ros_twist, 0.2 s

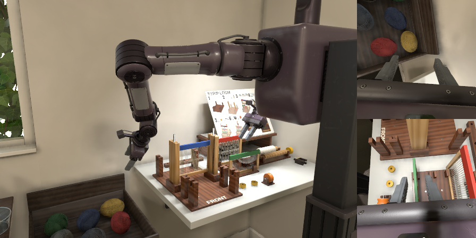R 416 -120 190, 0 64 -77, 100 0 0, 34. L 528 424 137, 57 23 -79, 82 -28 50, 70. Base. Camera -480 743 537, 85 -48 -21, -49 -87 0

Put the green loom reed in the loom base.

right_twist: {linear: {x: -0.029, y: -0.046, z: -0.117}, angular: {x: 0.00, y: 0.00, z: 0.00}}
right_gripper: {position: 0.034}
left_twist: {linear: {x: -0.001, y: -0.002, z: 0.001}, angular: {x: 0.00, y: 0.00, z: 0.00}}
left_gripper: {position: 0.070}
cmd_vel: {linear: {x: 0.000, y: 0.000}, angular: {z: 0.00}}
